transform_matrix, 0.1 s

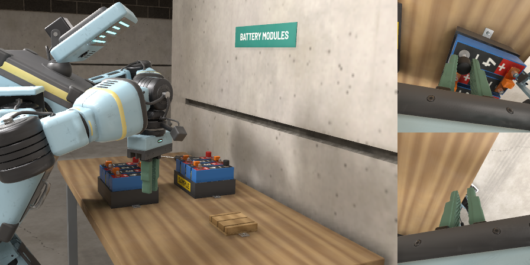R 368 -386 198, -1 0 -100, -57 -82 0, 13. L 378 95 140, 0 0 -100, -91 -42 0, 20. Base. Camera 341 -1370 495, 13 98 -17, 99 -13 3
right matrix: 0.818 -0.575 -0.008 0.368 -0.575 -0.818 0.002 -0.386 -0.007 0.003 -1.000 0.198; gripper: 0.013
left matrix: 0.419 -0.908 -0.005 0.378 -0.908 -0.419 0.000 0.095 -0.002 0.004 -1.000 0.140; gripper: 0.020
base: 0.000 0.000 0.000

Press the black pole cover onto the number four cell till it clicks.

right matrix: 0.818 -0.575 -0.008 0.368 -0.575 -0.818 0.002 -0.386 -0.008 0.003 -1.000 0.198
left matrix: 0.419 -0.908 -0.004 0.377 -0.908 -0.419 0.000 0.095 -0.002 0.004 -1.000 0.135; gripper: 0.000
